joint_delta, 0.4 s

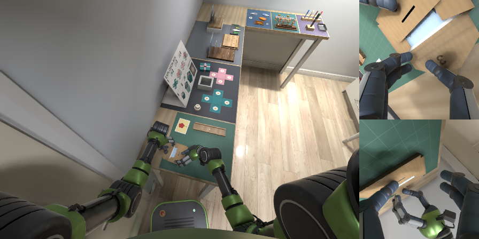R joints -10 -15 93 18 -44 -126, 403 -38 48, 3 76 -65, -78 43 46, 72, tips 0 -45 145, 12 44 147, -12 44 147. L joints -22 10 71 -11 -91 -47, 498 26 25, 15 -41 -90, -31 85 -43, 22, tips 0 19 145, 12 -20 147, -12 -20 147. Torso joints 816. Base. Camera 99 -7 956, 53 -4 -85, -8 -100 0

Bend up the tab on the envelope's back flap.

R498508493507487500505t500496500i500501500m500501500 L500501494502505500503t500503501i500501500m500501500 B500500500
